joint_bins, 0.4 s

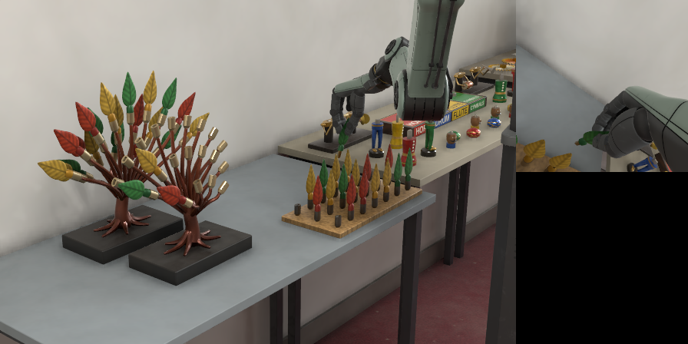R joints 65 23 75 34 -65 -53, 463 -524 170, 15 -9 -98, 94 -31 17, 0, tips 20 47 149, 31 66 150, 8 65 150, -13 49 71. Torso joints 751. Camera -334 1429 780, 45 -83 -33, -88 -47 -1

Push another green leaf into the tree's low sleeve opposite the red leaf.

118 108 163 147 102 164 0 128 128 128 128 128 128 128 128 128 128 130 126 128
